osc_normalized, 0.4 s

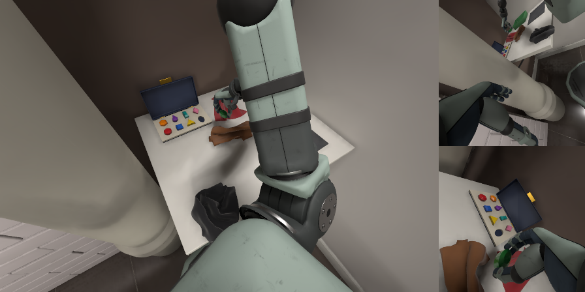R 433 -408 104, 0 1 -100, 100 5 0, 33, tips 13 8 105, 20 54 106, 5 54 106, -8 35 51. L 270 329 164, 1 0 -100, -58 82 -1, 81, tips 13 10 103, 18 -89 104, 3 -90 105, -11 -90 102. Base. Head -46 54. Camera 103 -51 552, 41 -42 -81, -72 -70 0

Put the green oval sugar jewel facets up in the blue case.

[0.418, 0.112, -0.091, 0.005, -0.003, -0.238, 0.54, 0.000, 0.000, 0.000, 0.000, 0.000, 0.000, 0.000, 0.000, 0.000, 0.000, 0.000, 0.000, -0.001, 0.002, 0.000, 0.000, 0.000, 0.000, -1.00, 0.000, 0.000, 0.000, 0.000, 0.000, 0.000, 0.000, 0.000, 0.000, 0.000, 0.000, 0.000, 0.000, 0.000, 0.000, 0.000, 0.000]
